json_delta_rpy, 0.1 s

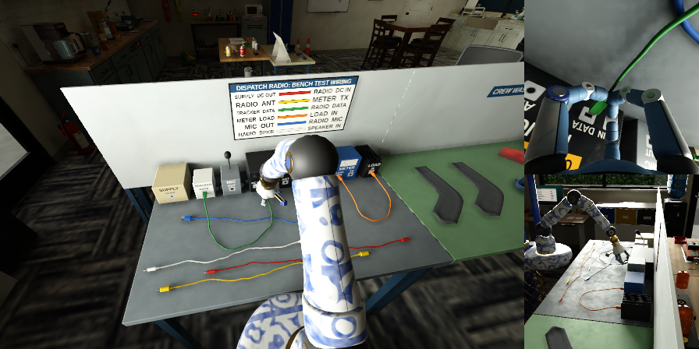R 638 11 19, 37 -2 -93, -5 100 -4, 3, tips 0 -15 132, 1 1 132, -10 7 131. Base. Head -10 42. Camera 23 137 721, 73 -13 -67, -17 -99 0

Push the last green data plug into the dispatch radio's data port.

{"arm": {"position": {"x": 3.0, "y": -0.7, "z": 0.0}, "rotation": {"roll": -1.0, "pitch": 0.2, "yaw": 0.5}, "grip": 0.00}}
